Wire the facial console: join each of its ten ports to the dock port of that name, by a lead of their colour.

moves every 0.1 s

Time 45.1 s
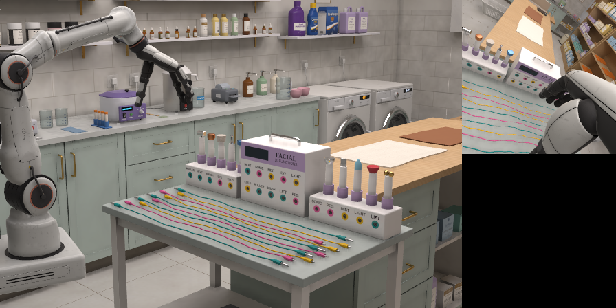C512 R441572794499600500589501545136t521485675i530648677m506649678r482650673l460647646e346538702

R500499499
B504498503
B513494512
B526489523
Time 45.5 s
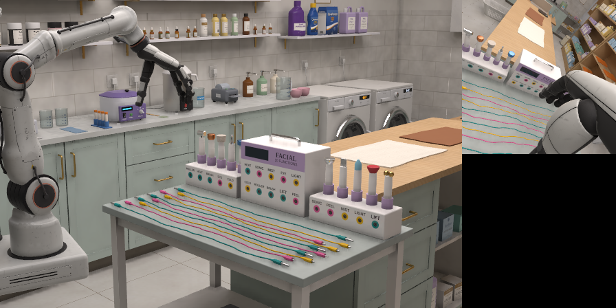C512 R443571796499600500588500547136t521484675i530648677m506649678r482650673l460647646e349538702

B538485533
B548481541
R502501500 B553479547
B556478550
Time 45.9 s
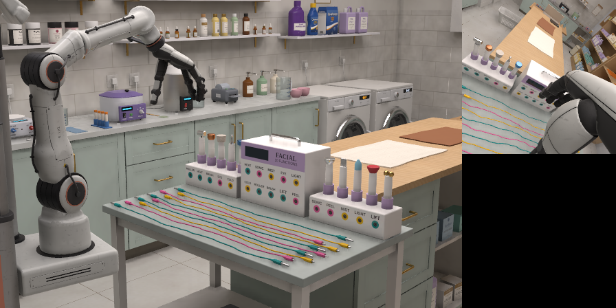C512 R453572811499600500582501558136t521484675i530648677m506649678r482650673l460647646e369538706

B556478550
B553479547
B547481542
B536485533
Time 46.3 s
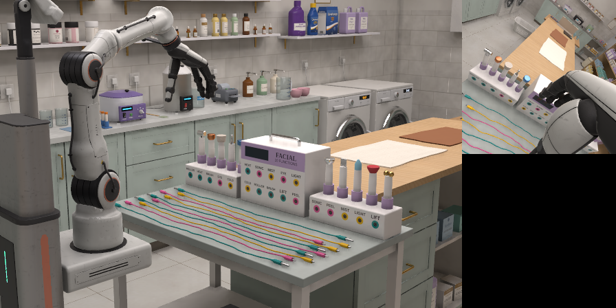C512 R461572828499600499573501568136t521484675i530648677m506649678r482650673l460647646e393538713

B524490522
B511496511
hold
hold
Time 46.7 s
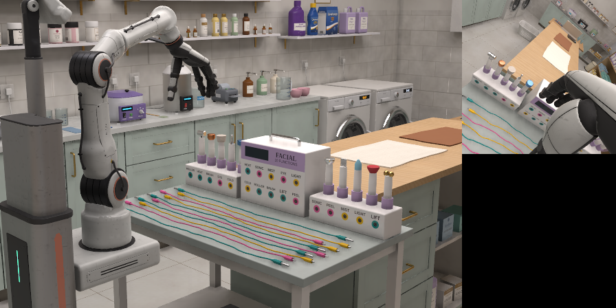C512 R461572832499600499571501571136t521484675i530648677m506649678r482650673l460647646e400538716

hold
hold
hold
hold
hold
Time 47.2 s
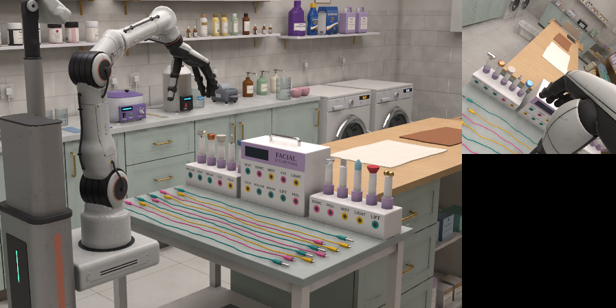C512 R461572832499600500571501571136t521484675i530648677m506649678r482650673l460647646e400538716

R500502499
R500508499e500508500
R500515499e500517500
R500521499e500521500
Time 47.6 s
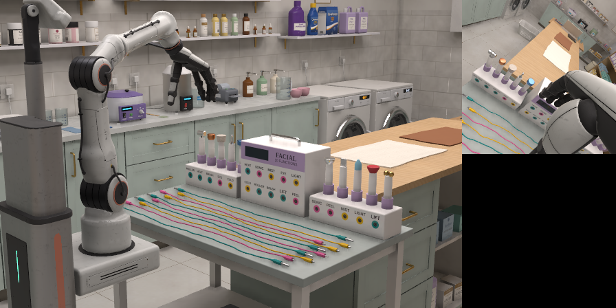C512 R461577832499600500571501571136t521484675i530648677m506649678r482650673l460647646e400542716

R500525499e499521499
R500524499e499521499
R500521499e500521500
R501519499e500520500
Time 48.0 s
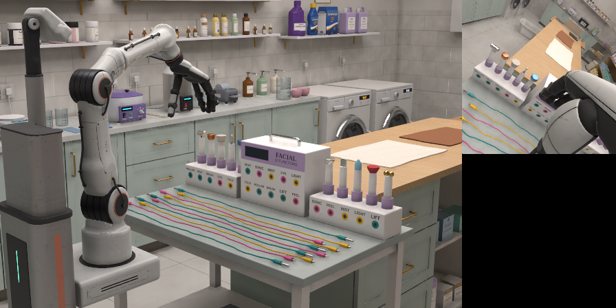C512 R461586832499600500571501571136t521484675i530648677m506649678r482650673l460647646e399551715

R501519499e500520500
R500519499e500520501
R500519499e500521500
R500520499e500521500
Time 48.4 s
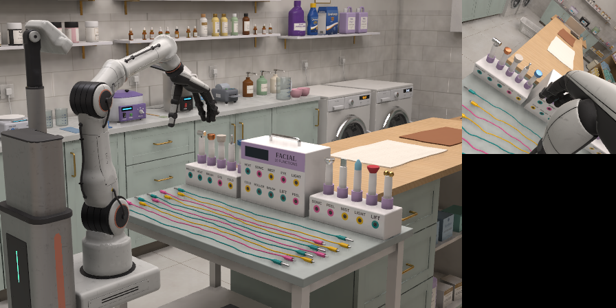C512 R461596832499600500571501571136t521484675i530648677m506649678r482650673l460647646e399560715

R500520499e500521500
R500517500e501521501
R500512500e501519502
hold
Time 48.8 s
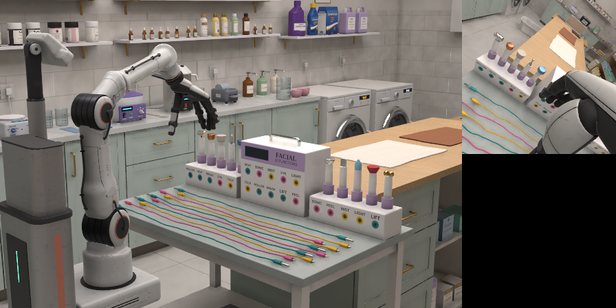C512 R461603832499600500571501571136t521484675i530648677m506649678r482650673l460647646e400568716

hold
R501500499
hold
hold
hold
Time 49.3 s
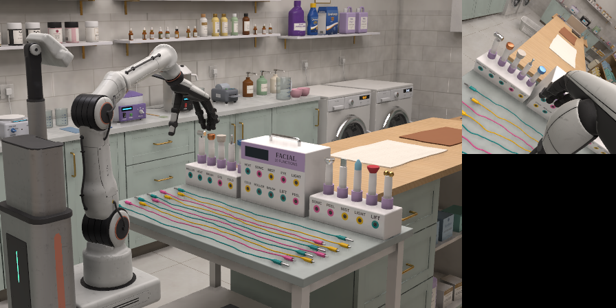C512 R462603832499600500571501571136t521484675i530648677m506649678r482650673l460647646e400569716

Ri499500500m500491500r500498500
Ri496500500m500463493r500472500l501489505
Ri493500499m501429466r501427480l505450508
Ri493500499m503429436r503415438l510415480
